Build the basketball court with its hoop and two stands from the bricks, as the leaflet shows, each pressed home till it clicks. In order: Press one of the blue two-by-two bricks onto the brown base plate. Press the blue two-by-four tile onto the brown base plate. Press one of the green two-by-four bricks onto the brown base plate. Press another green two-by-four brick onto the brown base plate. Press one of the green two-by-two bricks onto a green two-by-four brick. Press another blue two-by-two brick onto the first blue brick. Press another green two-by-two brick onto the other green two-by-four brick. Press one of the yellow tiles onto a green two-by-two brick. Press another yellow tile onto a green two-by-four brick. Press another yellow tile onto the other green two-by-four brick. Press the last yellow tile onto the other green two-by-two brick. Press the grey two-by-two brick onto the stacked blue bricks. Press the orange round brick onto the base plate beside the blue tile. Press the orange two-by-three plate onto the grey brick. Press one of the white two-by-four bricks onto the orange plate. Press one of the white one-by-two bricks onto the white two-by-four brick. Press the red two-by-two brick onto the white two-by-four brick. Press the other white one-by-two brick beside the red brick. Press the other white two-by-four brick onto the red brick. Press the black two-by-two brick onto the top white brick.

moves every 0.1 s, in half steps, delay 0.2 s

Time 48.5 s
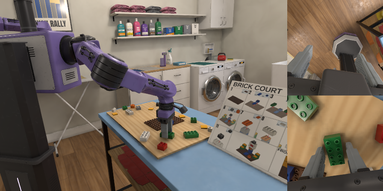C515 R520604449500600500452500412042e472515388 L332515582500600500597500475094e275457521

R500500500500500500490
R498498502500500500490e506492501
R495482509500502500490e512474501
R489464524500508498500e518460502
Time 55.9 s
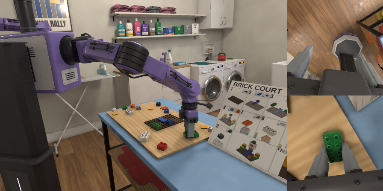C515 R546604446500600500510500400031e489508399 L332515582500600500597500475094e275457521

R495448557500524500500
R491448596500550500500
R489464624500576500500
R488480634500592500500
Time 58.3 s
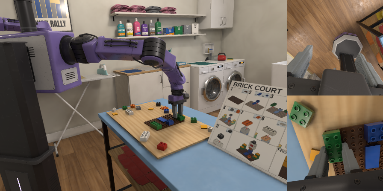C515 R541601496500600500415501447031e507506431 L332516582500600500597500475094e275457521

R502506500
R500512502
R498516502
R500522502
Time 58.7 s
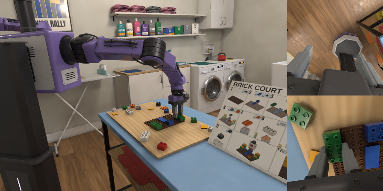C515 R542602496500600500415500447031e508505431 L332515582500600500597500475094e275457521

R500528500500500502500
R500530500
R498514502
R498504502 L506500503
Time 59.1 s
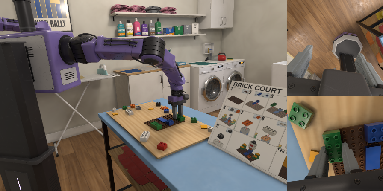C515 R542602496501600500415501447031e508505433 L332515582500600500597500475094e275457521

R500500502
hold
R500500498
hold
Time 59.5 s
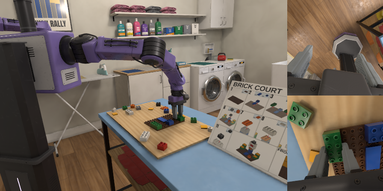C515 R542602497501600500415500447031e508505432 L332516582500600500597500475094e275457521

hold
hold
R500500500
R500502500
R500508500
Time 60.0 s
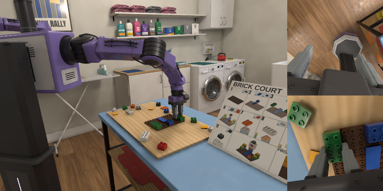C515 R542602496500600500415500447031e508505432 L332515582500600500597500475094e275457521

R500512500
R500518500
R500524498
R500530498
R500524498
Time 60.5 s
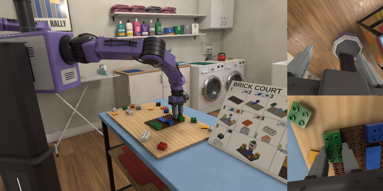C515 R542602496501600500415501447031e508505433 L332515582500600500597500475094e275457521

R500508500
R500500500
hold
R500500498
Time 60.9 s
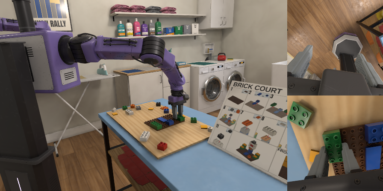C515 R542602496501600500415501447031e508505432 L332516582500600500597500475094e275457521

hold
hold
hold
R500500500500500500511
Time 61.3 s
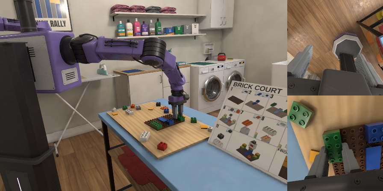C515 R542602496501600500415501447031e508506432 L332515582500600500597500475094e275457521

hold
hold
hold
R500496500
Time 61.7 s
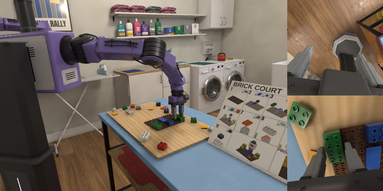C515 R542602496501600500415501447042e508505432 L332515582500600500597500475094e275457521

R502478500
R506458497500496502500
R523442487500478502500 L500500500
R542438477500454500500
R559456469500430500500
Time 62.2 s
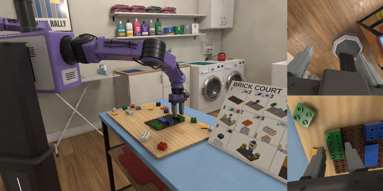C515 R543597496500600500417500444042e507506428 L332515582500600500597500475094e275457521

R566482466498416500504
R568508466498410500500
R567522468500414500500
R555530473500434500500
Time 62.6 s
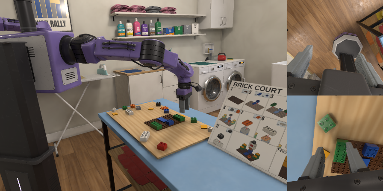C515 R553592490499600500449500414046e507506428 L332515582500600500597500475094e275457521

R542530481500458498500
R525522489500478498500
hold
hold
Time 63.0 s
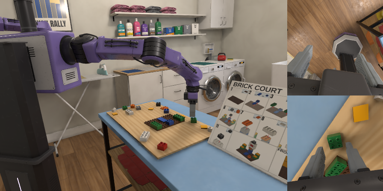C515 R561597486500600500478500402046e508505433 L332515582500600500597500475094e275457521

hold
hold
R500514498
R500528498
R500538498
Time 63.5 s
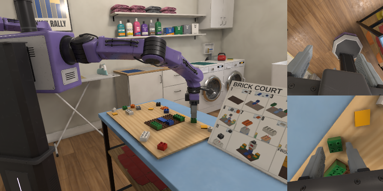C515 R562598486500600500479500402046e508504434 L332515582500600500597500475094e275457521

R500536500
R500526502
R502516500
hold
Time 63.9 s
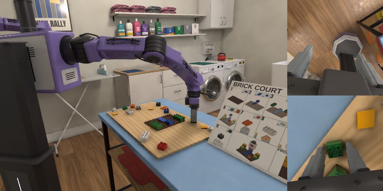C515 R562604486500600500479500402046e509503439 L332515582500600500597500475094e275457521

R500502500500500500460
R500500500500500500460
R500500500500500500468
hold
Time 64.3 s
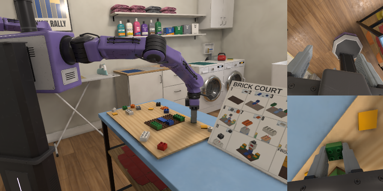C515 R562605486500600500479500402031e509503440 L332515582500600500597500475094e275457521

R498496500
R496480500
R490460503500496500500
R479444507500476500500
R465438508500452500500
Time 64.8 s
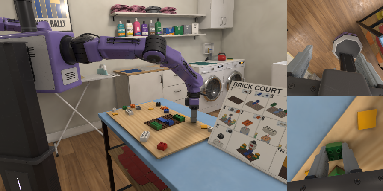C515 R561602486500600500480500402031e509504437 L332516582500600500597500475094e275457521

R453446512500428500500
R447462514500414500500
R442480517500410500500
R440496517500416500500
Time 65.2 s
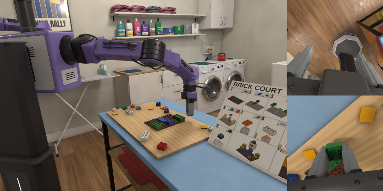C515 R554593488500600500515500401031e506507427 L332515582500600500597500475094e275457521

R451514514500440500500
R465526510500468502500
R482526504500488502500
hold
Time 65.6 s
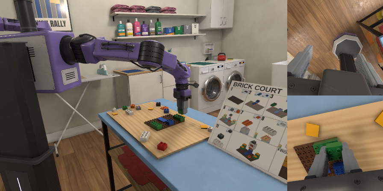C515 R546594491500600500552500414031e505507424 L332515582500600500597500475094e275457521

hold
hold
hold
R500506502
R502512504
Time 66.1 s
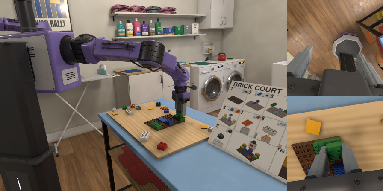C515 R545596491500600500553500415031e505507425 L332515582500600500597500475094e275457521

R500512502
R498508500
R500502498
R502502498
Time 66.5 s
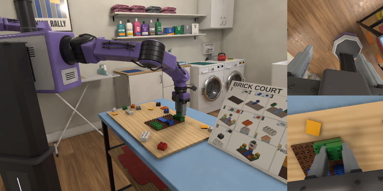C515 R545597491500600500553500415031e506507426 L332515582500600500597500475094e275457521

R502500500
R500500502
R500506502
R500510500
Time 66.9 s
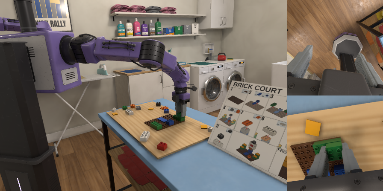C515 R545597491500600500553500415031e506507426 L332515582500600500597500475094e275457521

R500516500
R500520498
R500522498
R500522498
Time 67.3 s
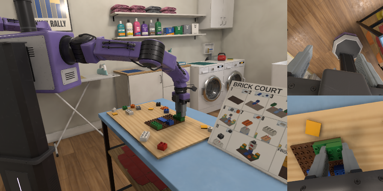C515 R545598491500600500553500415031e506507427 L332515582500600500597500475094e275457521

R500512498
R500504498
R500502498
hold
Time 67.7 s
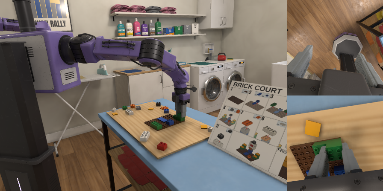C515 R545598491500600500553500415031e506507427 L332516582500600500597500475094e275457521

hold
hold
R500500500
hold
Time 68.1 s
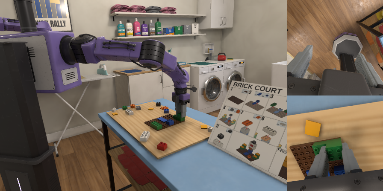C515 R545598491500600500553500415031e506507426 L332515582500600500597500475094e275457521

R500500500500500500511
hold
hold
hold
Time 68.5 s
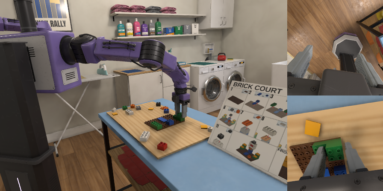C515 R545598491500600500553500415042e506507426 L332515582500600500597500475094e275457521

R500488500
R500468502
R495438509500492500500
R490406521500480500500
R477406547500462500504
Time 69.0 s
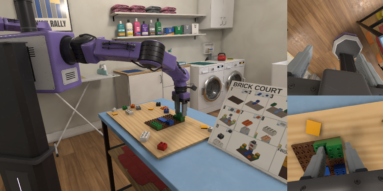C515 R545594492500600500554500416042e505507424 L332515582500600500597500475094e275457521

R463436581498444500500
R451484609498432500500
R448528623498426500500
R448554621500426500500
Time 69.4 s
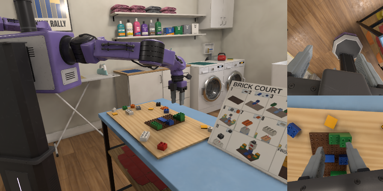C515 R540582503500600500575500434046e507505429 L332515582500600500597500475094e275457521

R449568615500432500500
R457566596502446500500e506488616 Le500500500
R468560570502466500500
R481544541502482500500
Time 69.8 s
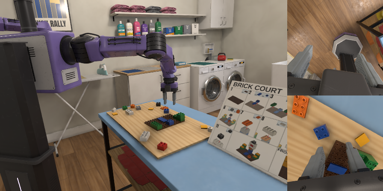C515 R532592523500600499595499469046e510499451 L332515582500600500597500475094e275457521

R490526519
hold
hold
hold
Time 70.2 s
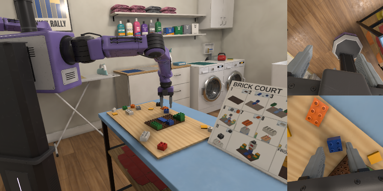C515 R529597528500600500597500476046e510500458 L332515582500600500597500475094e275457521

hold
R500512500
R502526500500498500500
R502536500
R500536500
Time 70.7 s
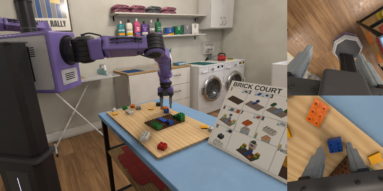C515 R529598528500600500597500476046e510501459 L332515582500600500597500475094e275457521

R500528500
R500516500
hold
R500500500500500500460
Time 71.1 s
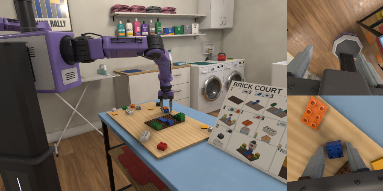C515 R529604528500600500597500477046e509502461 L332515582500600500597500475094e275457521

R500498500500500500460
R500500500500500500469
R500500500
R500496498
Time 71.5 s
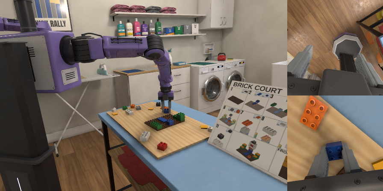C515 R529604528500600500597500477031e509502462 L332515582500600500597500475094e275457521

R499476492
R499454476500504500500
R498442436500524500500
R497444392500546500500
R495460356500572502500
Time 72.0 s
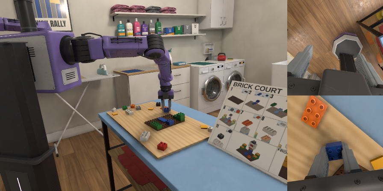C515 R529600526500600500597500476031e510501454 L332516583500600500597500475094e275457521

R493478340500586502500
R494492337500590502500e448538335
R495500343498582500500
R497510373498562500500
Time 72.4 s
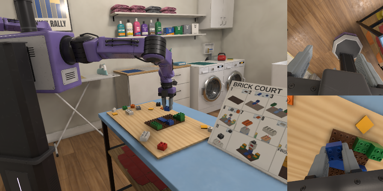C515 R529593502500600501580500439031e505506425 L332515582500600500597500475094e275457521

R497518408498540500500
R498518448
hold
hold
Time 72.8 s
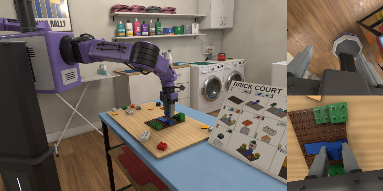C515 R528595482500600501554500416031e497509410 L332515582500600500597500475094e275457521

hold
hold
hold
R502506500
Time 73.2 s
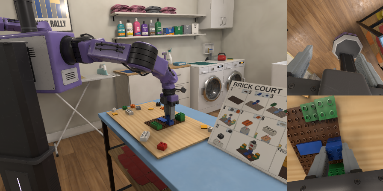C515 R528596481500600500553500415031e497509409 L332515582500600500597500475094e275457521

R502512502500502500500
R500512502
R498506500
R500502498
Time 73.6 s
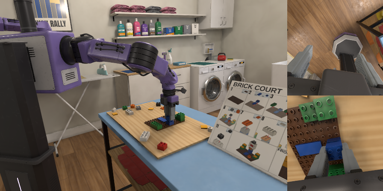C515 R528597481500600500553500415031e497509410 L332515582500600500597500475094e275457521

R502500496
R502500500
hold
R500506502
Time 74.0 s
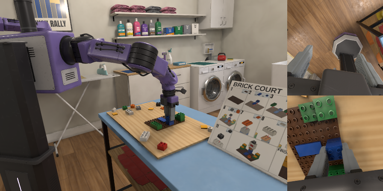C515 R528597480500600500552500415031e497509410 L332516582500600500597500475094e275457521

R500510500
R500516500
R500520500
R500522500
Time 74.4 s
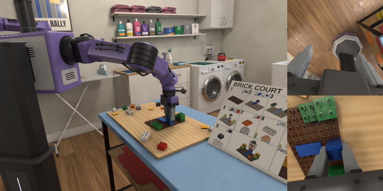C515 R528598481501600500552500415031e498509410 L332515582500600500597500475094e275457521

R500522500
R500512500
R500504500
R500502498
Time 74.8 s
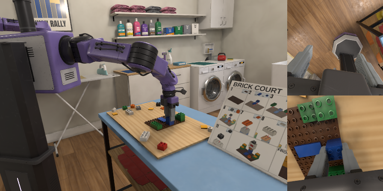C515 R528598481500600500552500415031e498509411 L332516582500600500597500475094e275457521

hold
R500500500
hold
hold
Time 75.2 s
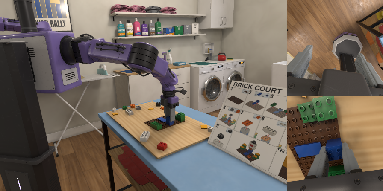C515 R528598481500600500552500415031e497509410 L332516582500600500597500475094e275457521

hold
R500500500500500500511
hold
hold
hold
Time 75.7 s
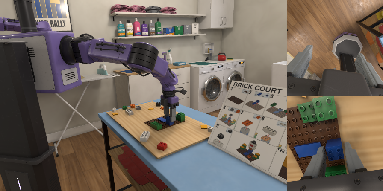C515 R528598481500600500552500415042e498509410 L332515582500600500597500475094e275457521

R498488500
R498464502
R491430509
R480396521500502500500
R459392543500504500504
